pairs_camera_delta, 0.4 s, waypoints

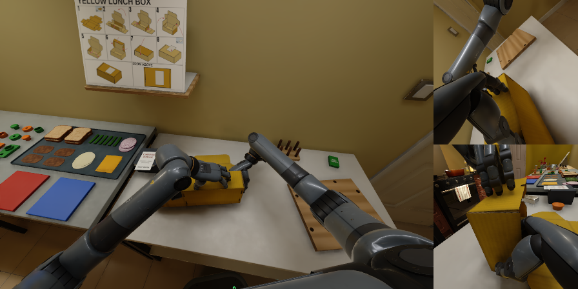R 92 200 701, -1 100 8, -100 0 -1, 35, tips 17 23 123, 27 79 124, 6 71 125, -15 69 121. L -19 152 593, 1 57 82, -99 14 -8, 96, tips 17 10 122, 28 -99 125, 6 -108 124, -18 -107 121. Base. Camera 1503, 0 -69 -72

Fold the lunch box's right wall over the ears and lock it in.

R: position x=+4 y=+3 z=-4 rotation rx=-5.6 ry=-1.1 rz=-1.9 grip=-4 thumb thumb_x=+0 thumb_y=+5 thumb_z=+0 index index_x=+0 index_y=+0 index_z=+1 middle middle_x=+0 middle_y=+1 middle_z=+0 ring ring_x=+0 ring_y=-7 ring_z=+0 | L: position x=-3 y=+6 z=+8 rotation rx=+0.1 ry=-0.9 rz=+0.7 grip=-14 thumb thumb_x=+1 thumb_y=-3 thumb_z=+1 index index_x=+0 index_y=+3 index_z=+1 middle middle_x=+0 middle_y=+4 middle_z=+1 ring ring_x=+0 ring_y=+0 ring_z=+0 | base forward=+0 left=+0 turn_left=+0.0
